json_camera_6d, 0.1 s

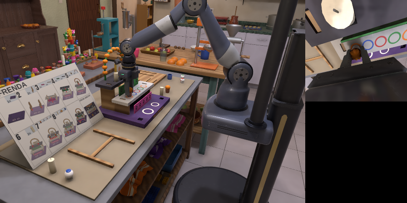R -117 -50 1137, -2 90 43, 41 -38 83, 29. Base. Camera 595, 4 -90 -44
{"arm": {"position": [-0.117, -0.050, 1.137], "rotation": [-0.911, -0.197, 0.362, 0.411, -0.381, 0.828], "gripper": 0.029}, "base": [0.000, 0.000, 0.000]}

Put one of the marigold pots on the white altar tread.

{"arm": {"position": [-0.117, -0.047, 1.138], "rotation": [-0.911, -0.197, 0.362, 0.411, -0.381, 0.828], "gripper": 0.025}, "base": [0.000, 0.000, 0.000]}
